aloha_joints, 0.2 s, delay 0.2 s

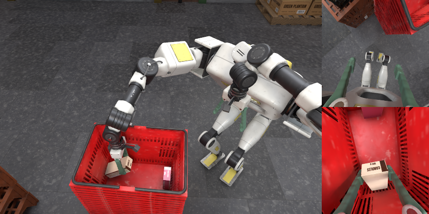R joints 143 12 -119 51 -72 31 0, 779 -213 723, 0 11 -99, 75 66 7, 69. L joints 170 12 -75 123 -84 46 -150, 366 54 969, -6 0 -100, 0 -100 0, 124. Torso joints 185. Camera 1000 290 1669, -48 -51 -72, -73 68 0
[2.960, 0.214, -1.303, 2.154, -1.463, 0.807, -2.627, 1.00, 2.502, 0.203, -2.080, 0.888, -1.252, 0.533, 0.002, 0.56, 0.185]

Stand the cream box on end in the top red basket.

[2.959, 0.214, -1.303, 2.154, -1.462, 0.807, -2.626, 1.00, 2.570, 0.198, -2.108, 0.952, -1.269, 0.412, 0.049, 0.54, 0.185]
